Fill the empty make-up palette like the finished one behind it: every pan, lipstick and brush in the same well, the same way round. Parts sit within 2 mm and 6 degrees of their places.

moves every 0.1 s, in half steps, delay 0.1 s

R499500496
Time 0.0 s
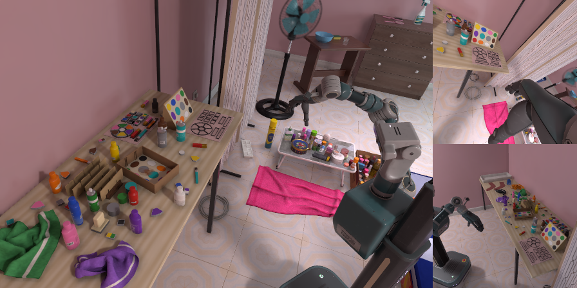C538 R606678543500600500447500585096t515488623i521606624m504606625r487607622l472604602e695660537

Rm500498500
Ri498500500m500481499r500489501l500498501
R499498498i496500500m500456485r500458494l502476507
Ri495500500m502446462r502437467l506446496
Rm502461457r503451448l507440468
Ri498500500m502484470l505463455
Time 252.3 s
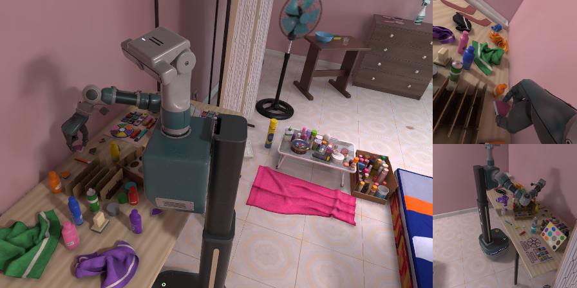C538 R379703499499600500435499424018t515524624i515569625m506545565r490542557l478541552e469671535

R523500539500518500500
R517510526499512498500
R508512512
R503506503502504499500
hold
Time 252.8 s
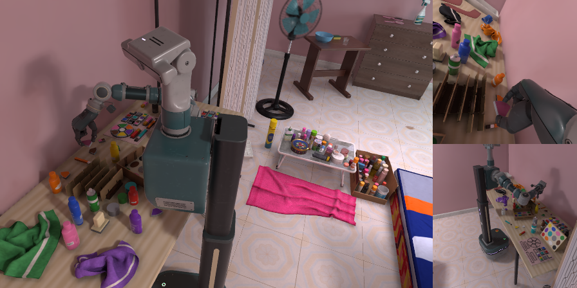C538 R384704507500600500427500432018t515524624i515569625m506545565r490542557l478541552e479665539

hold
B500500499
B501498492
B503494479
B504490463
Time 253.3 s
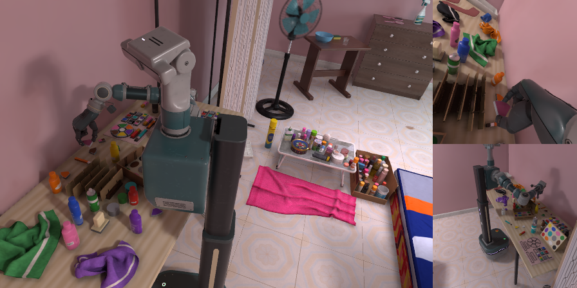C538 R384704508500600501425500433018t515524624i515569625m506545565r490542557l478541552e479664539

B506486448
B507483437
B508480428
B508479424
B508479422
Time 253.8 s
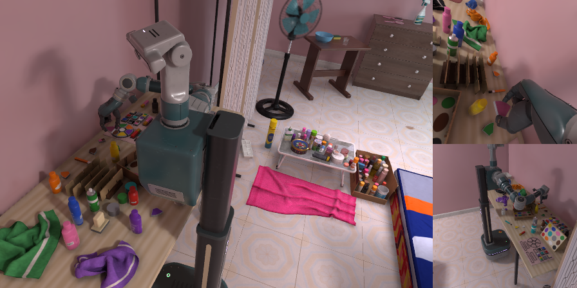C538 R403704538500600500413500450018t515524624i515569625m506545565r490542557l478541552e500664548

B508480425
B508481431
B507483440
B505487451
B504491465
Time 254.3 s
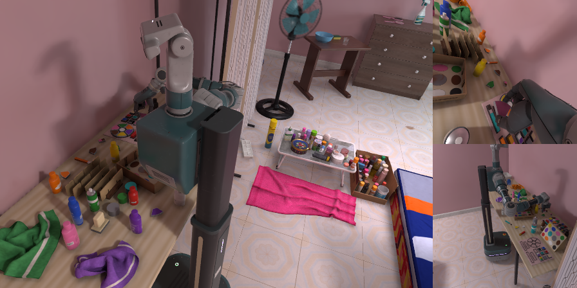C538 R433704567500600500404500472018t515524624i515569625m506545565r490542557l478541552e531664553

B502495481
hold
hold
R501498497
hold
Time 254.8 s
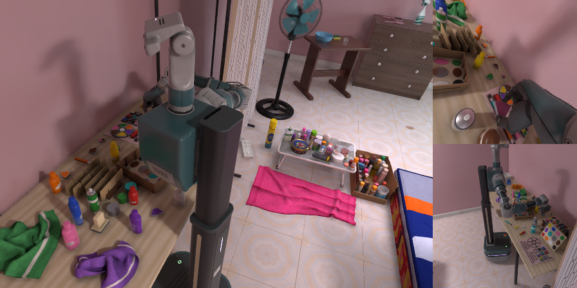C538 R440704571500600500403500477018t515524624i515569625m506545565r490542557l478541552e539664553

hold
hold
Rt501508499
hold
hold
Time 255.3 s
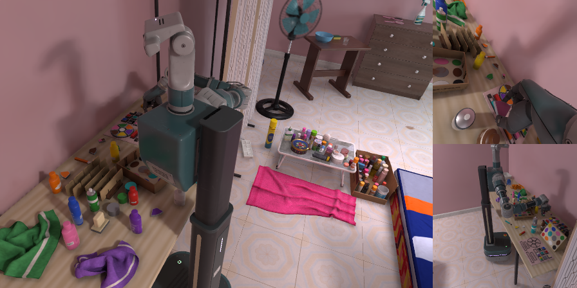C538 R440704572500600500403500477018t516524625i515569625m506545565r490542557l478541552e539664553

R512502504500506500500
R528506514500512500500
R547510527500520500500
R558512534500526500500e554456484
R563514536500530500500e553494470
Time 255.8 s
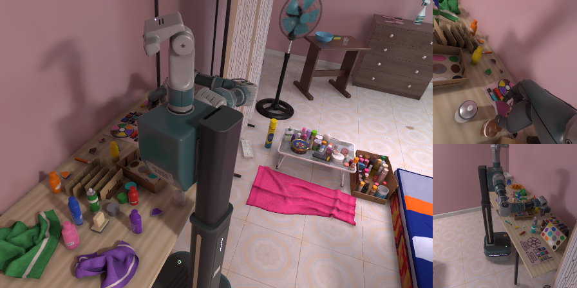C538 R446705576500600500401500487018t516524625i515569625m506545565r490542557l478541552e544659552

R568516539500532500500e546544455
R575522542500534500500e543562446
R586526549500538500500
R591536552502542499500
R588550551501540497500
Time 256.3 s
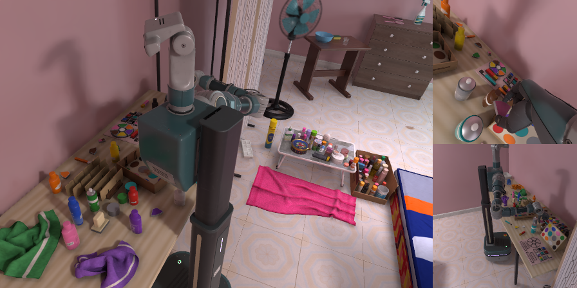C538 R465711588499600500401499517018t516524625i515569625m506545565r490542557l478541552e556666542

R581562547501538497500
R571566544499534498500
R566564539500530500500
R558556534502526499500
R549550526502522499500
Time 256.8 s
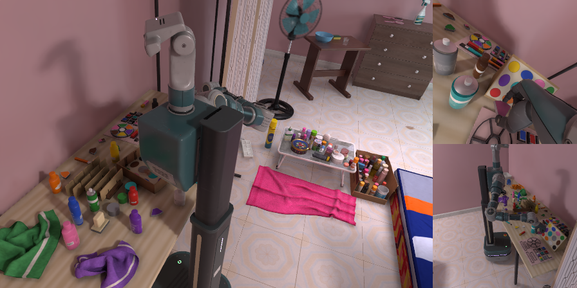C538 R484726600499600499411500546018t516524625i515569625m506545565r490542557l478541552e562676530

R534542518501518497500
R521536512
R508526506502504499500
R502516499
R501508497500502500500
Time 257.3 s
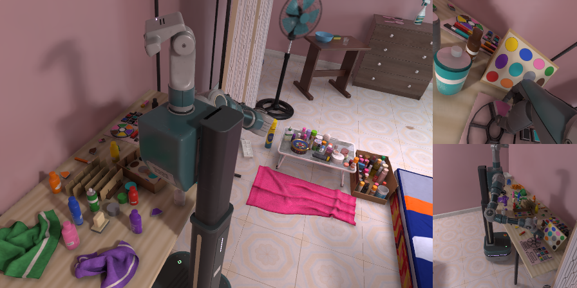C538 R491736604500600500417500555018t516524625i515569625m506545565r490542557l478541552e562680527

hold
R499500498
hold
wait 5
R499500496t500508498i501493499
hold
